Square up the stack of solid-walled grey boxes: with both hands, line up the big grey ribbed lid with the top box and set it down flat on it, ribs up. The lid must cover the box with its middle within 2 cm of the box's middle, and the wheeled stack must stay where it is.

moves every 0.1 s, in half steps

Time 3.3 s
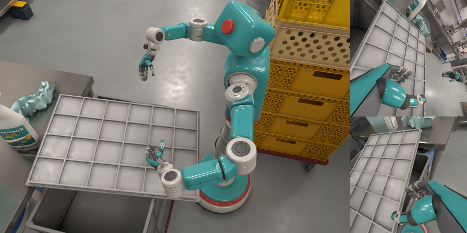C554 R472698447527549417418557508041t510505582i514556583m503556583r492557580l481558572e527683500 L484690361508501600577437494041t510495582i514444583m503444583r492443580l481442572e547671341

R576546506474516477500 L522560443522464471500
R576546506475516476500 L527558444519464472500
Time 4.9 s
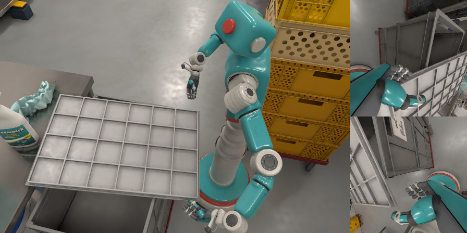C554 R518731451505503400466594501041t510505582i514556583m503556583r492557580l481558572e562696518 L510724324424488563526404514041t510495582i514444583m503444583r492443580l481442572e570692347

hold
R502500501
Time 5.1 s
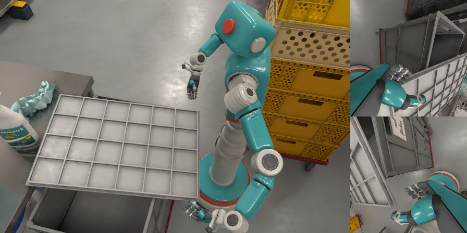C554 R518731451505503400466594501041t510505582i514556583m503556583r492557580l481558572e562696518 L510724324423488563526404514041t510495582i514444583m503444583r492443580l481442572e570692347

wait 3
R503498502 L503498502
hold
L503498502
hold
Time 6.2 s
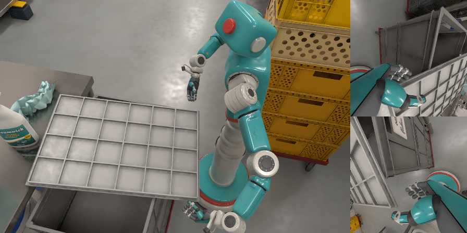C554 R518732448506503400467594501041t510505582i514556583m503556583r492557580l481558572e561698517 L509728325425488565526404513041t510495582i514444583m503444583r492443580l481442572e567695347

R494516464 L478552513500512500500e442538507
R495516457 L476544516497516501500e440526503
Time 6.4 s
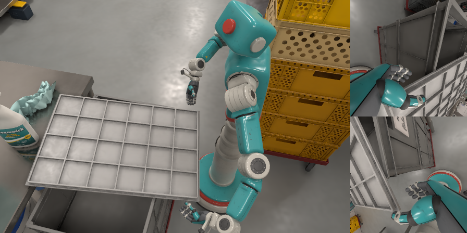C554 R517734445506504400467594501041t510505582i514556583m503556583r492557580l481558572e559700515 L507733326427488567527404512041t510495582i514444583m503444583r492443580l481442572e562699348

R495514455 L477528519497518501500e444516504
R497510454 L481512528497522501500
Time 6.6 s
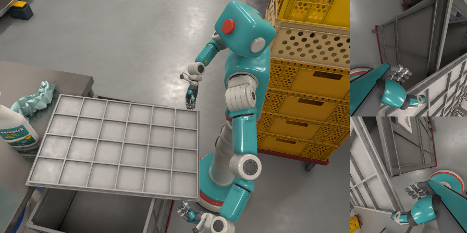C554 R516736439506504400467594501041t510505582i514556583m503556583r492557580l481558572e556703513 L503737329433489573528405511041t510495582i514444583m503444583r492443580l481442572e556701349

R498506457t500503500i500496500m500495500r500495500l500497500 L483502536497524501500t500497500i500504500m500505500r500505500l500503500
R499504462 L488496539496522500500
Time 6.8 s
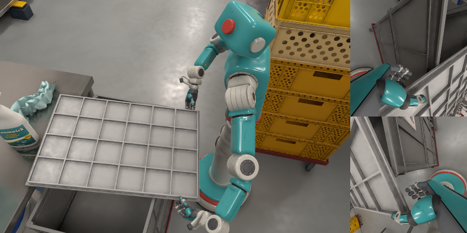C554 R516736435505503400467594501040t510506582i514556583m503555583r492556580l481557573e554706510 L502737332438489578529405510040t510494582i514444583m503445583r492444580l481443573e554702349

R501502471i500496500m500495500r500495500l500497499 L492496537497520501500i500504500m500505500r500505500l500503499
R502500480t500503500i500495500m500495500r500495500l500497499 L497498528497516501500t500497500i500505500m500505500r500505500l500503499
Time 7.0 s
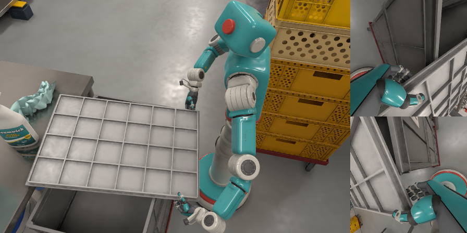C554 R516736431505503400467594501034t510508582i514552583m503551583r492552580l482554572e552707508 L501737337445490583530405508034t510492582i514448583m503449583r492448580l482446572e555702349

R501500487t500504500i500495500m500495500r500495500l500496500 L498498520497510501500t500496500i500505500m500505500r500505500l500504500
Ri500494500m500495500r500495500l500494500 L500498512i500506500m500505500r500505500l500506500
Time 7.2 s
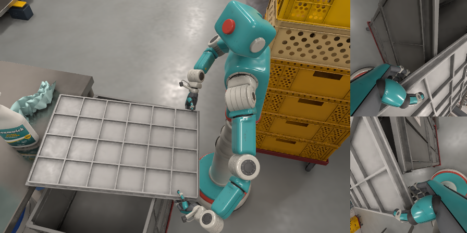C554 R516737430505503400467594501028t510510582i514549583m503548583r492548580l481552572e552708507 L501737338448491585530405508028t510490582i514451583m503452583r492452580l481448572e555702349

Rt500505500i500494500m500494500r500495500l500494500 L501498505500502500500t500495500i500506500m500505500r500505500l500506500
Rt500505500i500494500m500494500r500495500l500495500 Lt500495500i500506500m500505500r500505500l500505500
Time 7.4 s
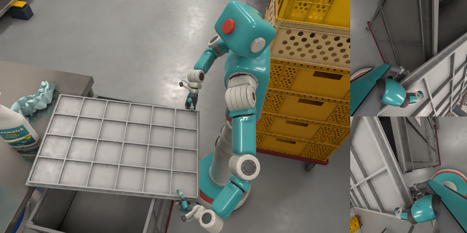C554 R516737430505504400467594502023t510512582i514545583m503545583r492545580l481548572e552708506 L501737338448491585530405508023t510488582i514454583m503455583r492455580l481452572e555702349

Rt500506500i500494500m500494500r500495500l500495500 Lt500494500i500506500m500505500r500505500l500505500
Rt500506500i500494500m500494500r500494500l500495500 Lt500494500i500501500m500505500r500506500l500505500
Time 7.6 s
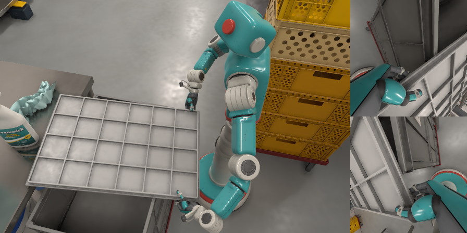C554 R515737430505504400467594502017t510516583i514543583m503541583r492542580l481545572e552708507 L501737338448491585530405508018t510484583i514456584m503457583r492458580l481455572e555702349

Rt500506500i500499500m500494500r500494500l500495500 Lt500494499i500501499m500506499r500506500l500505500
Rt500507498i500494498m500498498r500493500l500492500 Lt500494499m500500499r500506500l501505500
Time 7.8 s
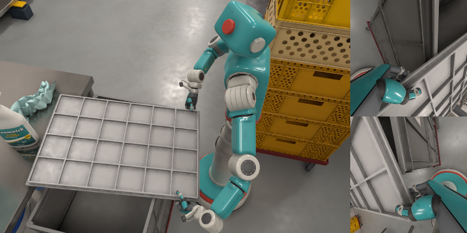C554 R515737430505504400467594502016t510516583i514543584m503540584r492540581l481543572e552708507 L501737338448491585530405508016t510483583i514455583m503458584r492460581l481457572e555702349

Rt502520492i499487495m500495496 Lt500492498i500508498m500503498r500502499l501506500
Rt504531484i499481492m501491495r501495498 Lt502480492i500515496m500507497r500504498
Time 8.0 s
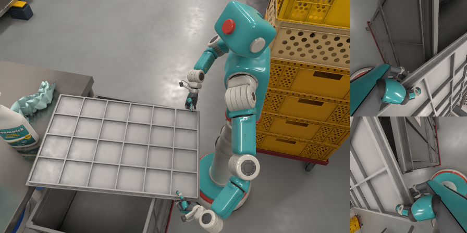C554 R516737430505504400467594502013t510518582i513542583m502540582r491538581l481537572e552708507 L501737338448491585530405508015t510482582i514456583m503458583r491460581l482461572e555702349

Rt504533481i499480490m501490495r501493497l501498500 Lt504469484i499520493m501511496r501506497l500503500
Ri499479490m501489495l501498500 L502496501t504468481i499521491m501512495
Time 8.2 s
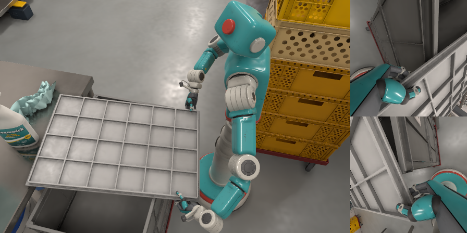C554 R516737430505504400467594502012t512518582i515541583m504540583r492537581l482536572e552708507 L501737338448491585530405508013t511481582i517457583m503459583r492461580l482463572e555702349

R506498501 L508496502t503468481i497521490l500502499
R513498505500498500500t502529485i498481492m499491496r501494497 L520496502499504502500
